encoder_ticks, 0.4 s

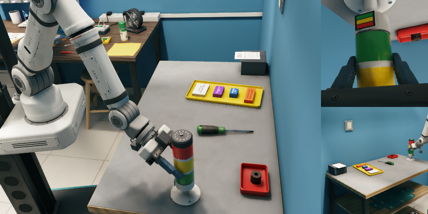R joints 39 34 123 -9 -32 4, 554 -370 114, 69 -45 -57, 54 84 -1, 55. Torso joints 485. Camera 527 -986 748, -3 82 -57, 100 -3 -9
2487,2435,3446,1947,1681,2091,55,485

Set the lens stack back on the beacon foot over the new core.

2487,2442,3442,1948,1678,2090,49,485
